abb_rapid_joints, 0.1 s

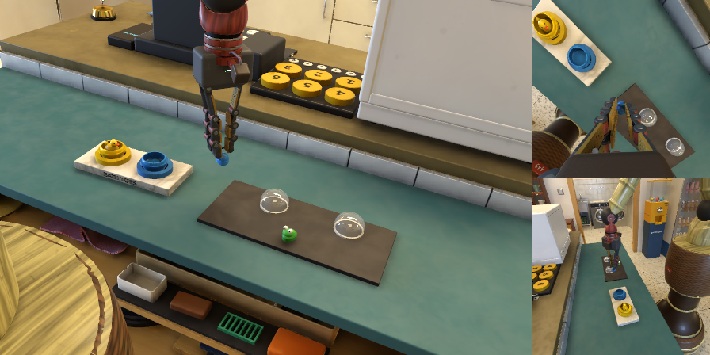R joints -1 19 33 92 -2 35 -49, 590 8 122, 1 -2 -100, 78 -63 2, 15. Torso joints 243. Camera -111 -365 568, 78 31 -55, 42 -91 8
MoveAbsJ [-1.2,19.0,32.8,92.0,-1.6,35.4,-48.6], vmax, fine, tool0;
g_MoveTo 15.3;
Set_torso [243.1];

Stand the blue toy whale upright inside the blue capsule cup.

MoveAbsJ [-6.6,19.4,32.7,91.7,-0.7,35.8,-61.5], vmax, fine, tool0;
g_MoveTo 9.8;
